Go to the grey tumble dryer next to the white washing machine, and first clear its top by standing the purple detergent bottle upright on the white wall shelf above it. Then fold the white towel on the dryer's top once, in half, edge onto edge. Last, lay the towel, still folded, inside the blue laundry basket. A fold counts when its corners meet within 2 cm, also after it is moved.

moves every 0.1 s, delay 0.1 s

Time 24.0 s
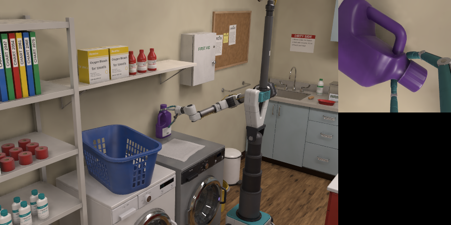C517 R488725984424525560480403516128t500362677i533516700m467517700e630695962

R501490498
R502487499
R502485499
R502483499
R502482498
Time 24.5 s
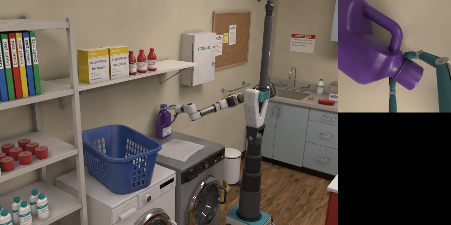C517 R488722984424526560479404516121t500362677i530511700m470510699e630693963

R501482498
R501484498i480503496m517503497
Ri482507497m516508498
Ri483510498m516511498
R502490497i481507497m518507497
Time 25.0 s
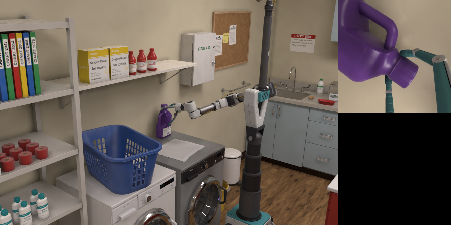C517 R488720985424527559479404517119t500362677i529501698m470499698e630692964

hold
hold
R503486496e499493503
R503480495e499490505
R504474495
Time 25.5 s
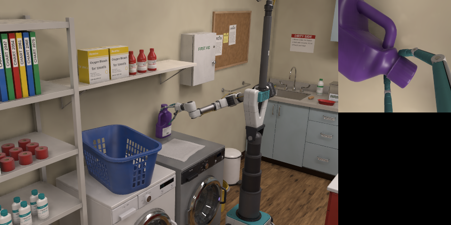C517 R488719985424527560479404517119t500362677i529498698m469496697e630692965

R505469494
R505470494
R505473495
R504481495
hold
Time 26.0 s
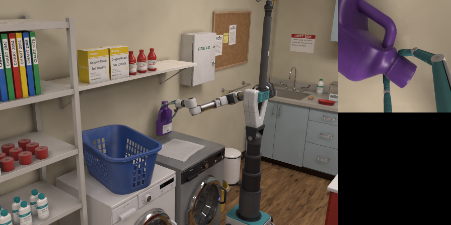C517 R489711984424526559479404517119t500362677i529498698m470495697e631688967

hold
hold
hold
hold
R502492497
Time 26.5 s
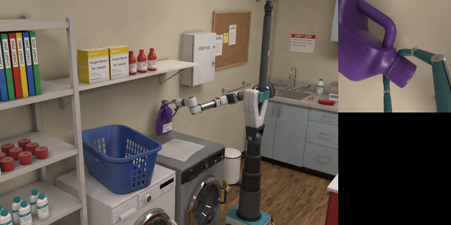C517 R489709984424526560479404517119t500362677i529497698m470495697e631688967

R503490496
hold
hold
hold
hold
hold
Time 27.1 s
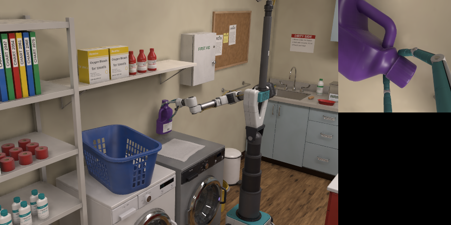C517 R489709983424527560479404517119t500362677i529497698m470495697e631688967

hold
hold
R509489491
R516486485e506497505
R526481476e510497508
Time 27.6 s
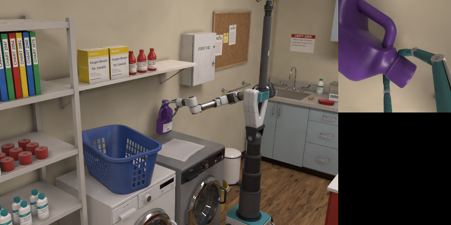C517 R490708983424527560479404517119t500362677i529497698m470495697e631688968

R533478470e513497510
R539475464e514498510
R543474462e515499510
R545473460e514499509
R546472460e513499508
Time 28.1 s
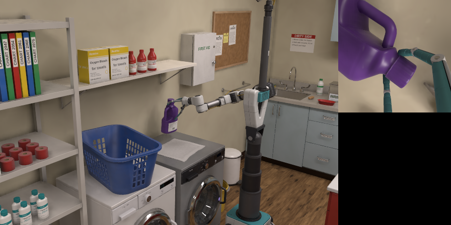C517 R503702971424527559479404517119t500362677i529498698m470495697e637687971

R545472460e510499506
R545473461e508500504
R545473460e505500503
R545473460e503500502
R545471460e499499500
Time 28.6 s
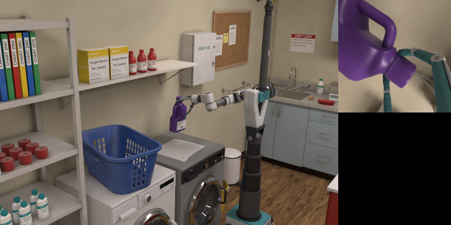C517 R520693956424527559479404516119t500362677i529497698m469495697e641687973

R544469461e496498499
R542464462e492495499
R540459465501500501500e489491498
R536452468501499501500e486487497
R533448471e483483497
